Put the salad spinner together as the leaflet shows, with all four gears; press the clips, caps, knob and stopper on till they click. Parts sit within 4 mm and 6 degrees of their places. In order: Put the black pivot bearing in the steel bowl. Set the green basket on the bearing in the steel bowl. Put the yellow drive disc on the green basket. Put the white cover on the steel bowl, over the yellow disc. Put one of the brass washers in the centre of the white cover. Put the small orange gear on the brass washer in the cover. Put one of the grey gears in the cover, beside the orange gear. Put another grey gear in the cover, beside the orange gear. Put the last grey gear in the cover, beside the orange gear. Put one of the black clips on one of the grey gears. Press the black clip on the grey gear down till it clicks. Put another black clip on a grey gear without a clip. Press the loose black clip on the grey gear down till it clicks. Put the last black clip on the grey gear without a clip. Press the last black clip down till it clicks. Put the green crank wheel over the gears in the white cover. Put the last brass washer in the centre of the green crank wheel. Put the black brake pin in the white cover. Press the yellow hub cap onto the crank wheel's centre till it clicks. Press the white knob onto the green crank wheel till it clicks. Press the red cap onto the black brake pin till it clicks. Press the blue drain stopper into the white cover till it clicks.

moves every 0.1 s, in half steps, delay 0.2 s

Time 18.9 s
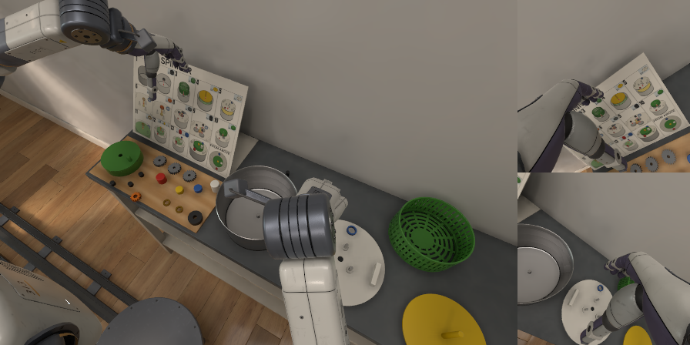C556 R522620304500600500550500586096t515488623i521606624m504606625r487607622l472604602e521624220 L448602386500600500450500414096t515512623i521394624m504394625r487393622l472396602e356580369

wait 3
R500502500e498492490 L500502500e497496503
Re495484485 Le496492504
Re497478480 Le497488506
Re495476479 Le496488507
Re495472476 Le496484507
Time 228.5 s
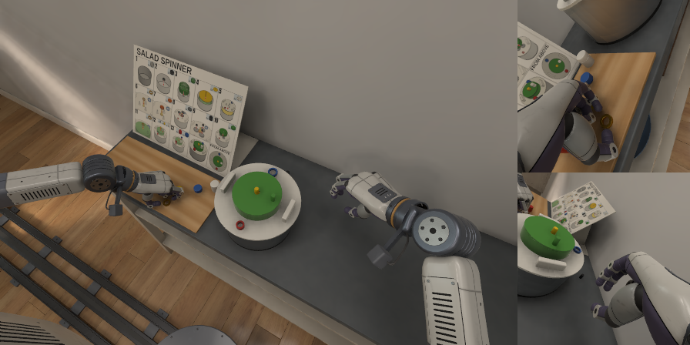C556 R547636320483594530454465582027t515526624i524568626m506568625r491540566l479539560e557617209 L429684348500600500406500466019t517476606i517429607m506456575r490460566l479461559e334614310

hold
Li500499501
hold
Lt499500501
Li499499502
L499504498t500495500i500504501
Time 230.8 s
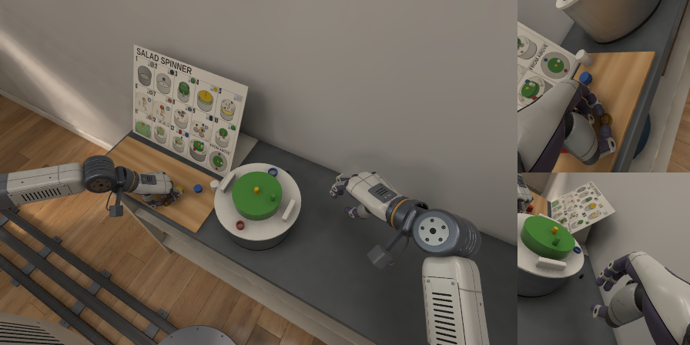C556 R547636320483594530454465582027t515526624i524568626m506568625r491540566l479539560e557617209 L429684348500600500406500466008t518470606i518438608m506456567r490460559l479460553e333613310

L519460496500498500500
L534444494500496500500m500499499r500499499
L553430492500492500500
L564422491500490500500
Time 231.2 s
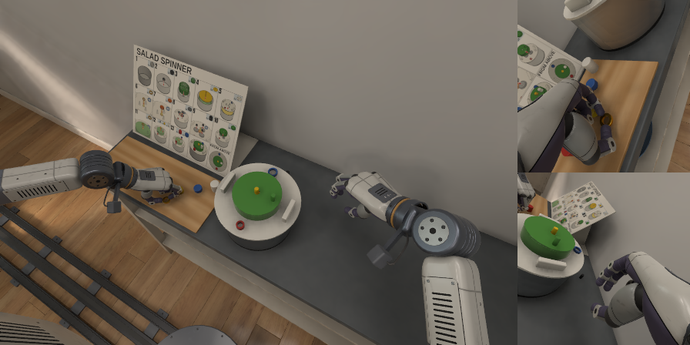C556 R547636320483594530454465582027t515526624i524568626m506568625r491540566l479539560e557617209 L432676347500600500406500465008t518470606i518438608m506456565r490459558l479459552e334612311

L574420487500490500500
L575424486500492500500
L582430485500492500500
L585438483498490501500
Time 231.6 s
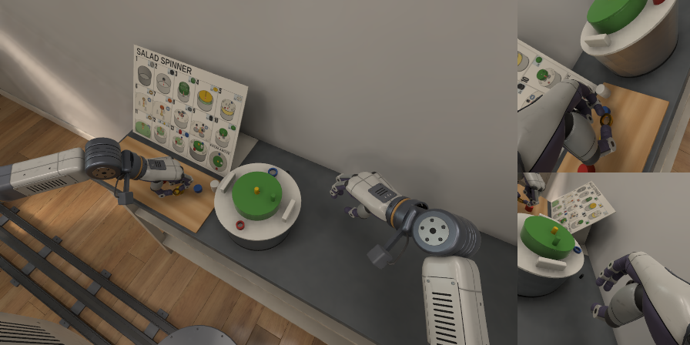C556 R547636320483594530454466582027t515526624i524568626m506568625r491540566l479539560e557617209 L446660345500600500409500459008t518470606i518439608m506455564r490458558l479459552e344618316

L591444482500490500500
L595450484501490502500
L598456482501492502500
L600458481500492500500
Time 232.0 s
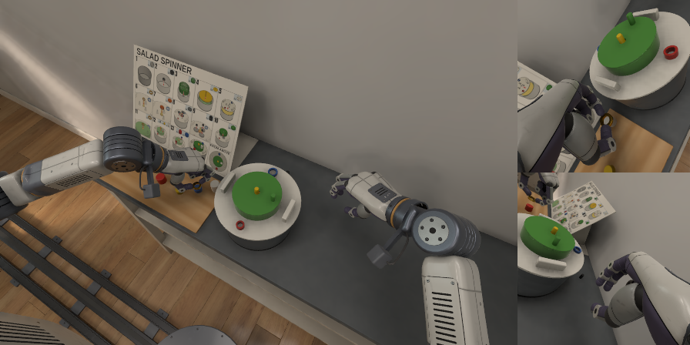C556 R547636320483594530454466582027t515526624i524568626m506568625r491540566l479539560e557617209 L464649342500600500412500452008t518470606i518439608m506455564r490458558l479459552e364625322

L598460482500490500500
L598460482500490500500
L598460482502490499500
L594466482502492499500
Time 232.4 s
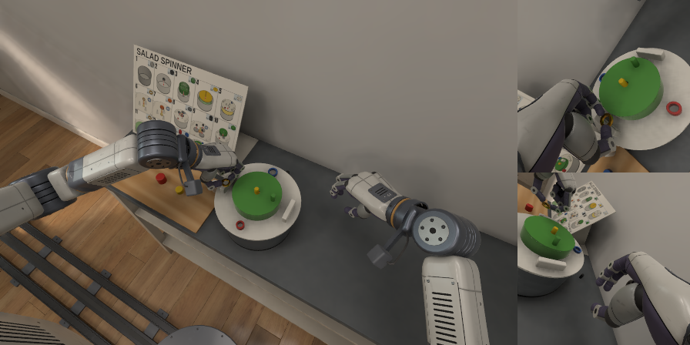C556 R547636320483594530454466582027t515526624i524568626m506568625r491540566l479539560e557617209 L484640338500600499415499447008t518470606i518439608m506455564r490458558l479459552e388627326

L566492487500494500500
L535518493
L510524497
L500512500
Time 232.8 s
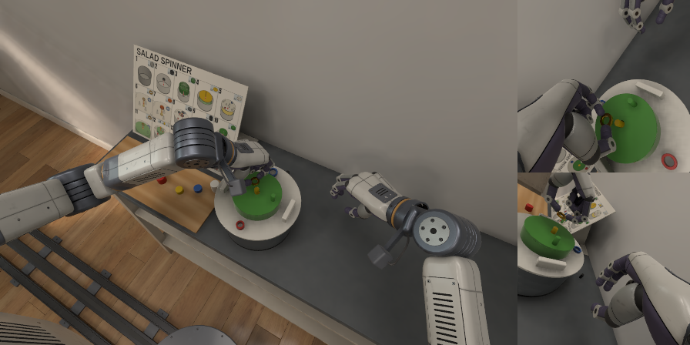C556 R547637320483594530454465582027t515526624i524568626m506568625r491540566l479539560e557617209 L498638336499600500418499443008t518470606i518439608m506455564r490458558l479459552e403626325

L498502501502500499500
hold
hold
L498514501
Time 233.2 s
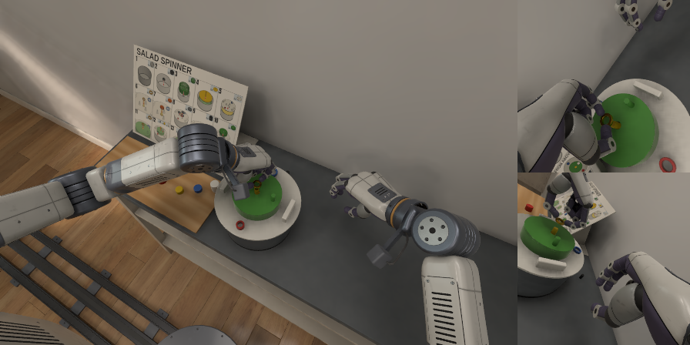C556 R547636320483594530454465582027t515526624i524568626m506568625r491540566l479539560e557617209 L498639336500600500418500443008t518470606i518439608m506455564r490458558l479459552e403627325

L495524503
L495526503
L498518501
L501514497
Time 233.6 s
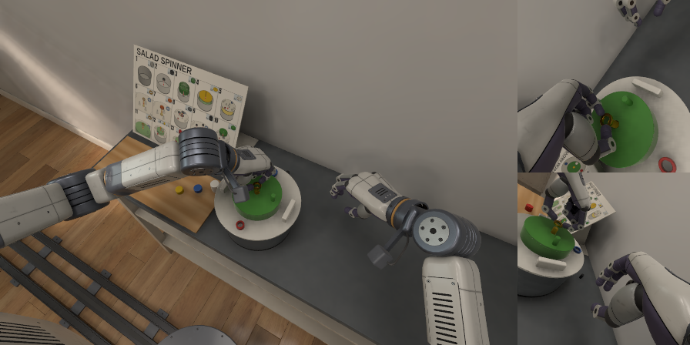C556 R547636320483594530454465582027t515526624i524568626m506568625r491540566l479539560e557617209 L497643336500600500418500443008t518470606i518439608m506455564r490458558l479459552e401628324

L502510499
L500506500
hold
hold
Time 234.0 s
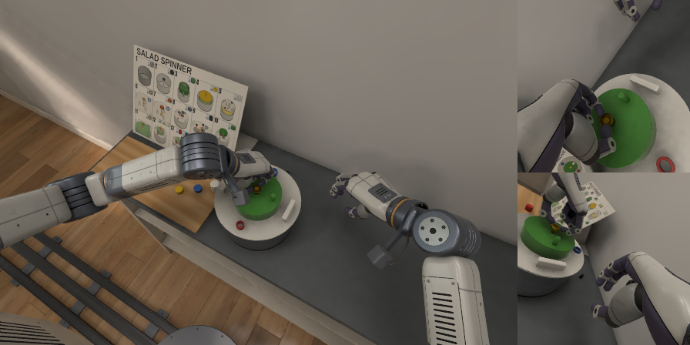C556 R547636320483594530454465582027t515526624i524568626m506568625r491540566l479539560e557617209 L498645336500600500418500443008t518470606i518439608m506455564r490458558l479459552e401629323

hold
L500512500
L500520500
L500518500
hold
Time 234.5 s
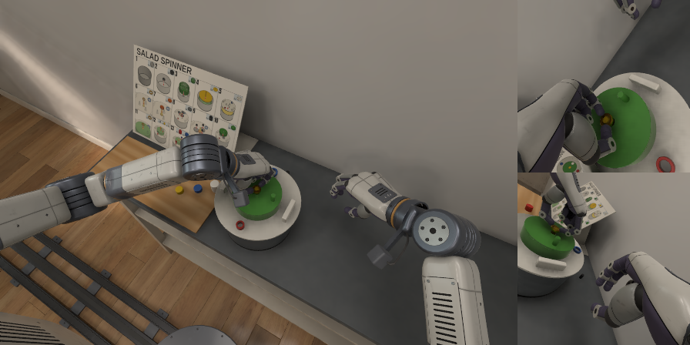C556 R547636320483594530454465582027t515526624i524568626m506568625r491540566l479539560e557617209 L497647336500600500418500443008t518470606i518439608m506455564r490458558l479459552e400629323

hold
hold
L500502500t500499499
Lt500499500i500501500
Lt500501500i500499500
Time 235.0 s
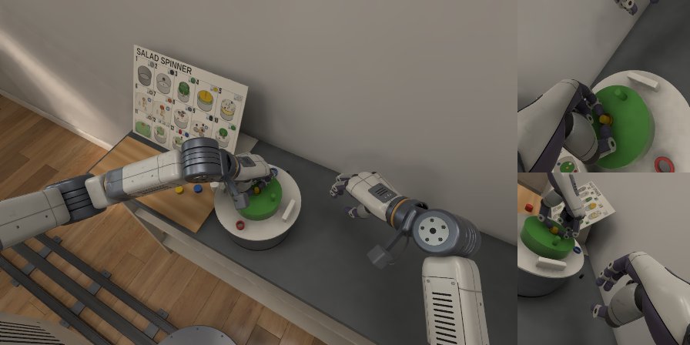C556 R547636320483594530454465582027t515526624i524568626m506568625r491540566l479539560e557617209 L498648336500600500418500443008t518470606i518439608m506455564r490458558l479459552e400630322

Lt500504501i500497500
Lt499506500i499494500
Li499493500m500501504r500500503l500501503
Lm500500506r500500504
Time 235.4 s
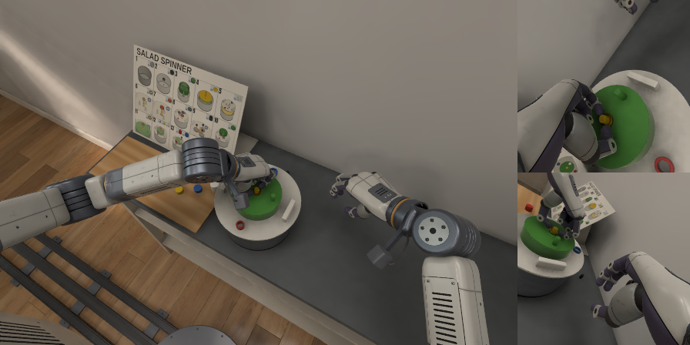C556 R547636320483594530454465582027t515526624i524568626m506568625r491540566l479539560e557617209 L497648336500600500418500443013t518473607i518435608m506455564r490458558l479459552e400630322

Lm500500506r500501503
L500492500m500500505r500500502l500500502
L500470500m500501504r500500502
L500456500l500500502
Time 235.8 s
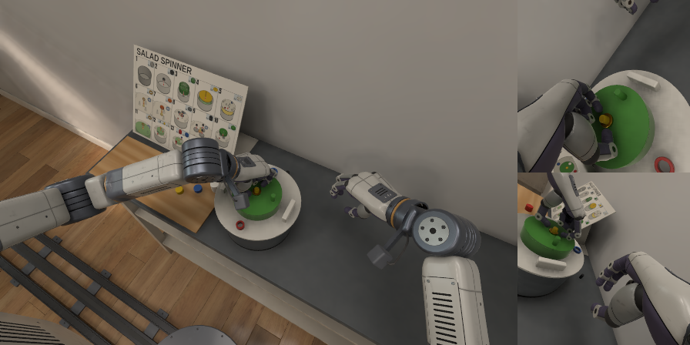C556 R547636320483594530454465582027t515526624i524568626m506568625r491540566l479539560e557617209 L497648336500600500418500443018t517476606i517431608m506456572r490459562l478460555e400630323

L500468500r499500502
Lr499500502l500500502
Lr500500502
hold
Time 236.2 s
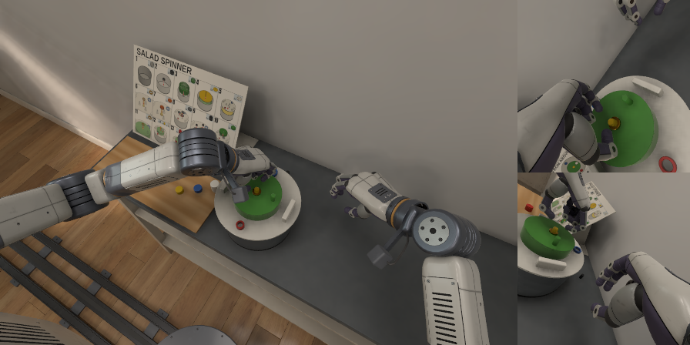C556 R547636320483594530454465582027t515526624i524568626m506568625r491540566l479539560e557617209 L497642336500600500418500443017t517476606i517431608m506457574r490459564l478460558e401628324

Lr500501501l501500501
Lt500501502i499498503
Lt501508510i498489512
Lt501521517i498476517
Lt500530514i499470511l500501500
Lt500527505i500481503
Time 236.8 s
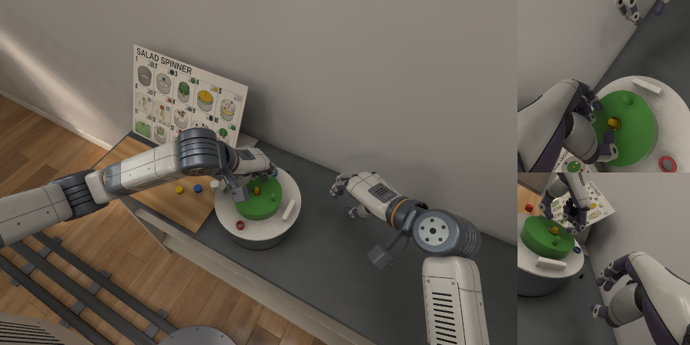C556 R547636320483594530454465582027t515526624i524568626m506568625r491540566l479539560e557617209 L497642336500600500418500443033t518485618i515417621m506457574r490460566l479460559e402628324

Lt498515500i501490499
Lt498507499
hold
Lt499496501i500502501
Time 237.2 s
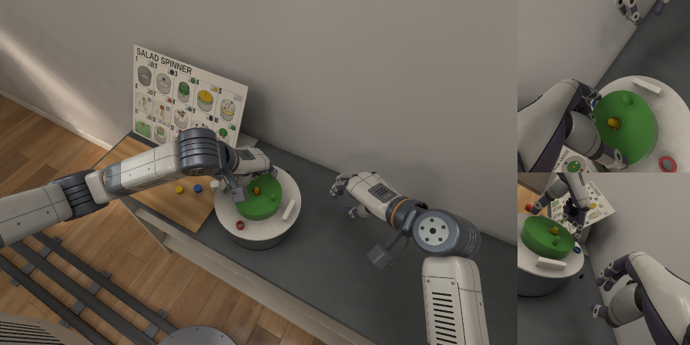C556 R547636320483594530454465582027t515526624i524568626m506568625r491540566l479539560e557617209 L497642336500600500418500443071t516512623i515395624m506457574r490460566l479461559e401628324

L508496509t499484501i499511501
L518492522500502500500i499511501
L529488538500504500500t500488500i500513500e520476518
L537488552500506500500t500489500i500512500
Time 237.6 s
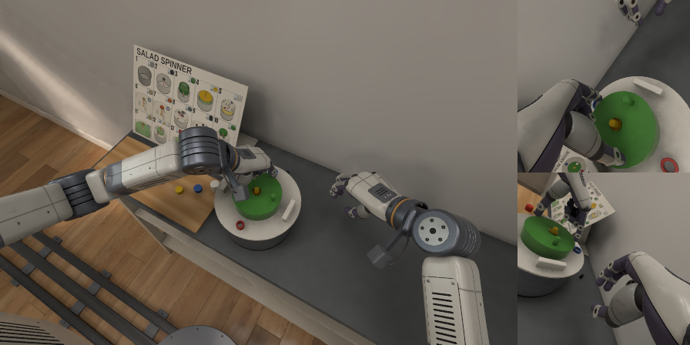C556 R547636320483594530454465582027t515526624i524568626m506568625r491540566l479539560e557617209 L500641339500600500417500444051t515497624i515406625m506457574r490460566l479461559e403627325

L541492559500506500500t500486500i500513500
L541498559499508498500t500487500i500513500
L541504559499508498500t500489500i500512500
L541506559502506499500t500499500i500503500
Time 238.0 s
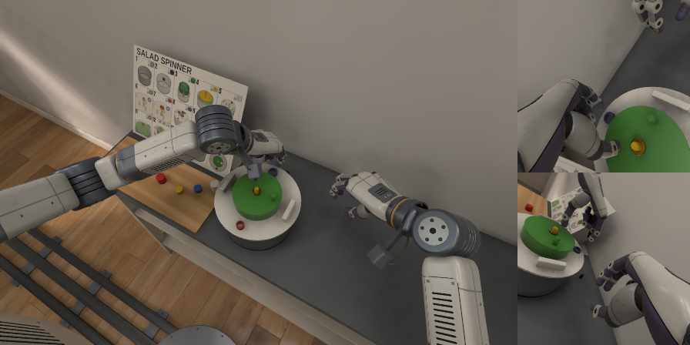C556 R547636320483594530454466582027t515526624i524568626m506568625r491540566l479539560e557617209 L507640349499600500415499447030t515484624i515421625m506457574r490460566l479461559e409621328

L541508559502506499500t500503500i500501500
L541510559502506499500t500497500i500503500
L540516558502506499500t500496499i500505499
L537526552502508499500t500499500i500501500
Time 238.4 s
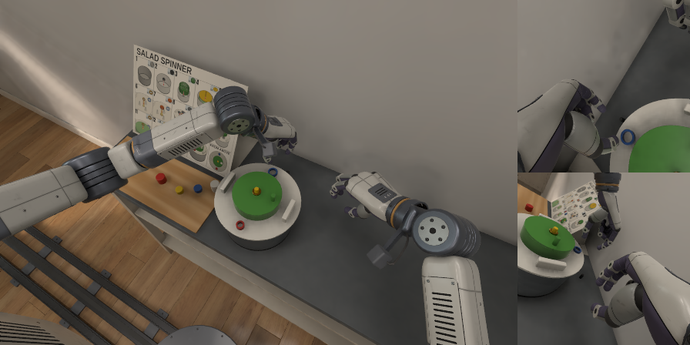C556 R547636320483594530454466582027t515526624i524568626m506568625r491540566l479539560e557617209 L515642361499600500413499451026t515482625i515426625m506457574r490460566l479461559e417615330

L530542543t500498500i500502500
L521558532t500500501i500499500
L512568516t500497500i500502500
L504572507t500499500i500500501
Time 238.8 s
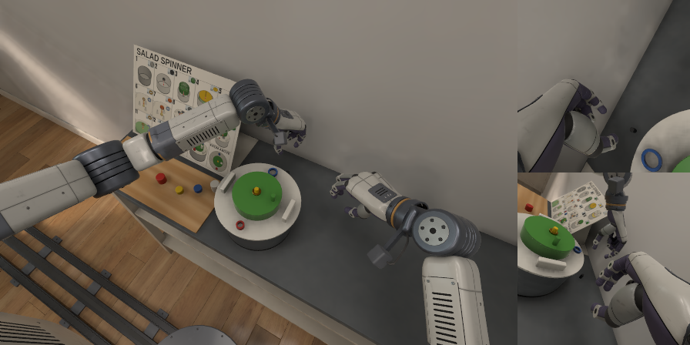C556 R547636320483594530454466582027t515526624i524568626m506568625r491540566l479539560e557617209 L522649370499600500411499455021t515478625i515428625m506457574r490460566l479461559e425612329

L500574500t500496499i500503500
L499574498t500500499i500501500
L500566500t500501500
L500554500
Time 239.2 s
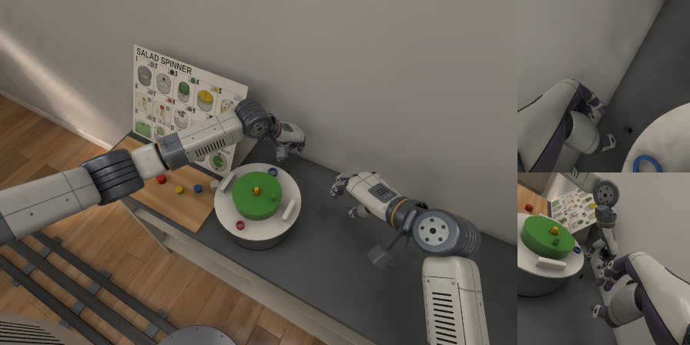C556 R547636320483594530454465582027t515526624i524568626m506568625r491540566l479539560e557617209 L522664371500600500411500455018t515476624i515430625m506457574r490460566l479461559e426615325

L500534500
hold
hold
hold
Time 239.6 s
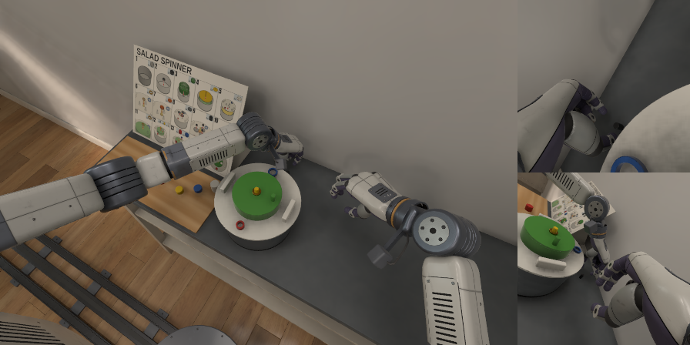C556 R547636320483594530454465582027t515526624i524568626m506568625r491540566l479539560e557617209 L522672371500600500411500455020t515478624i515429625m506457574r490460566l479461559e428617323

L501520502t500495500i500505500
L501540502
L503544501t500495500i500505500e513496495
L501532502t500496500i500505500e509494499
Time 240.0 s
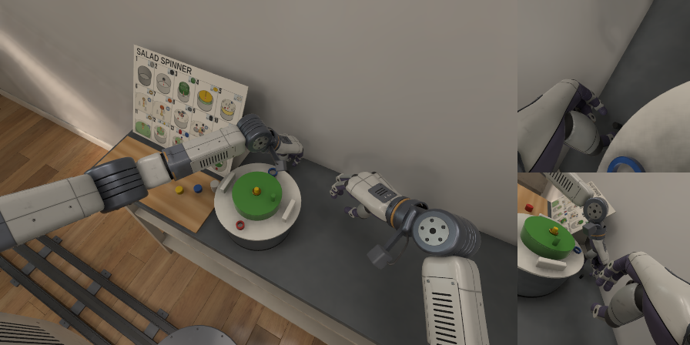C556 R547636320483594530454465582027t515526624i524568626m506568625r491540566l479539560e557617209 L522675371500600500411500455015t515474624i515433626m506457574r490460566l479461559e429617322

L501516502499500498500t500496500i500505500
Lt500496500i500506500
Lt500496500i501506500
Lt500496500i501506500
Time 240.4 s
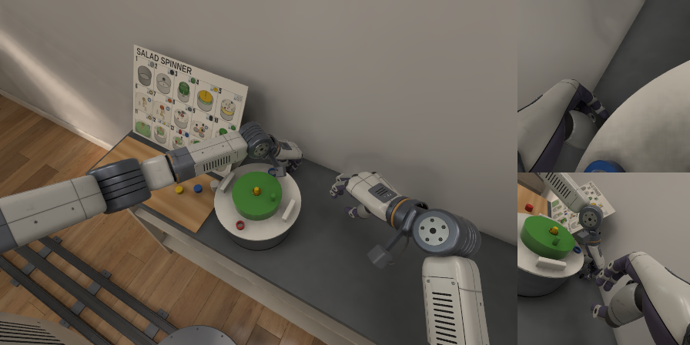C556 R547636320483594530454465582027t515526624i524568626m506568625r491540566l479539560e557617209 L523680371500600500411500455007t515469624i515439626m506457574r490460566l479461559e430616322

L500500500t500496500i501506500
Lt500499500i500503500
Lt500495498i500506497m500500499
Lt501490497i502509496m500500497r500500497l500499498
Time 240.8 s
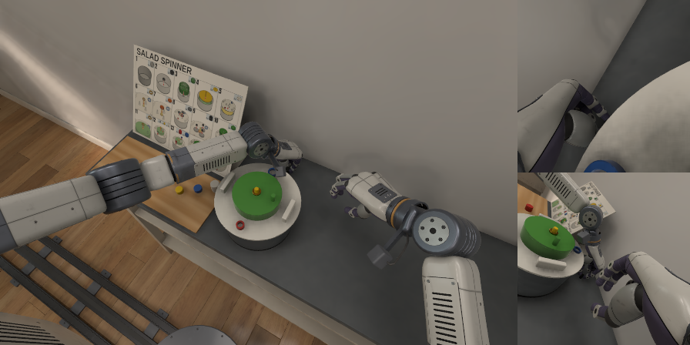C556 R547636320483594530454465582027t515526624i524568626m506568625r491540566l479539560e557617209 L523679371500600500411500455003t515467625i516443626m506457574r490460566l479461559e430616322

Lt501488496i502511496l501500497
Lm500500497r500500497l501499497
Lm500500497r500500497l501499498
L500492500i502511496m500500497l501499498
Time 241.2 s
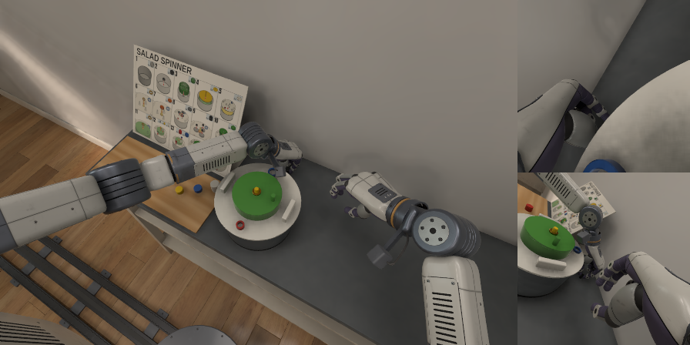C556 R547636320483594530454465582027t515526624i524568626m506568625r491540566l479539560e557617209 L523680371500600500411500455001t515466624i516444626m506457571r490460563l479460556e430616322

L500480500m500500497r500500497l500500498
L500456500500502500500
L500432500500504500500m500500497r500499497l500500498
L500408500500506500500
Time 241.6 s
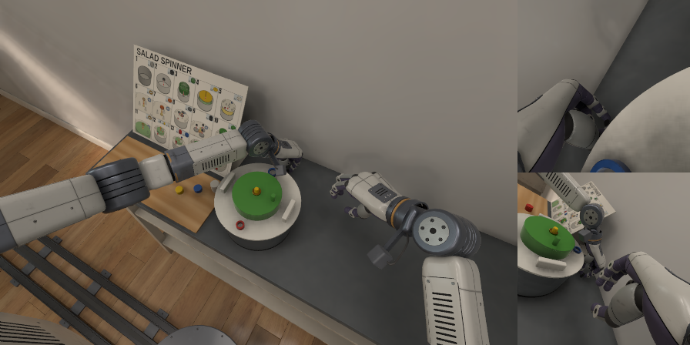C556 R547636320483594530454465582027t515526624i524568626m506568625r491540566l479539560e557617209 L523676371500600500411500455001t515466624i517444626m506456567r490460560l479460554e428616323

L500394500498508501500t501489497m500500497r500499498l500499498
L496390493498510501500
L488392479500510500500
L474406459500510500500m500499499r500499499l500499499e461490528
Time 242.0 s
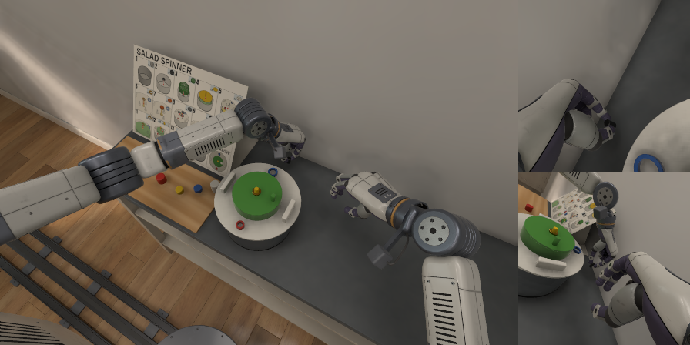C556 R547636320483594530454465582027t515526624i524568626m506568625r491540566l479539560e557617209 L522655371500600500409500460001t515466624i517444626m506456564r490459557l478459552e425612328

L461422437500512500500
L449446421498512501500
L443466410498510501500r499499499
L441478407498510501500
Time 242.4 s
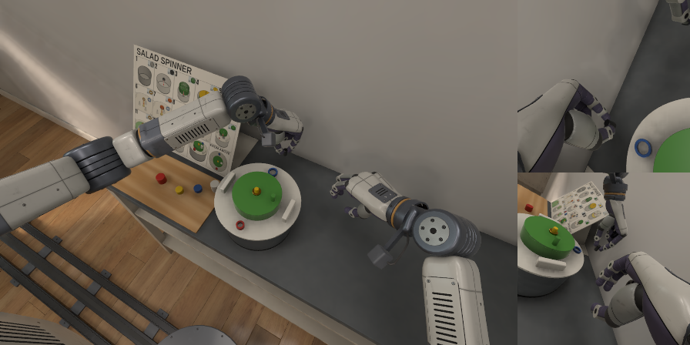C556 R547636320483594530454465582027t515526624i524568626m506568625r491540566l479539560e557617209 L515639359501600501406501467001t515466624i517444626m506455563r490458556l478458551e415613332

L442482404498510501500
L442482404498510501500
L441482402498510501500
L439482403497510502500
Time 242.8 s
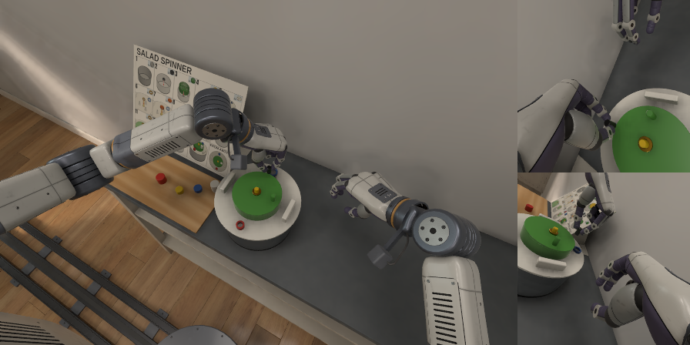C556 R547636320483594530454465582027t515526624i524568626m506568625r491540566l479539560e557617209 L504635341501600501404501473001t515466624i517444626m506455563r489457556l478458551e404619332

L442482404498510504500
L448498415499510503500
L459530429498510501500
L472552456498508501500
